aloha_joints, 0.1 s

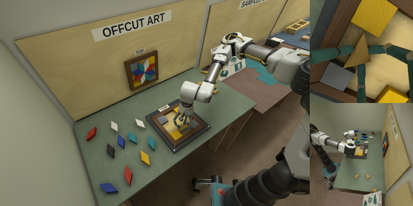R joints 79 63 -103 132 70 -77 117, 421 -240 40, 0 0 -100, 71 -70 0, 29, tips 0 -22 199, 17 10 200, -18 11 199. Torso joints 433. Base. Camera 452 277 788, 17 -66 -73, -98 -20 -5
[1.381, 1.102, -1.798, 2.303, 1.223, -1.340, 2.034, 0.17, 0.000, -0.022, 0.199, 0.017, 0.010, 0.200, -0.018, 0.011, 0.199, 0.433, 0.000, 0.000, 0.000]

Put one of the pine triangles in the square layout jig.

[1.360, 1.095, -1.806, 2.287, 1.202, -1.324, 2.031, 0.08, 0.000, -0.017, 0.198, 0.014, 0.007, 0.199, -0.015, 0.008, 0.198, 0.433, 0.000, 0.000, 0.000]
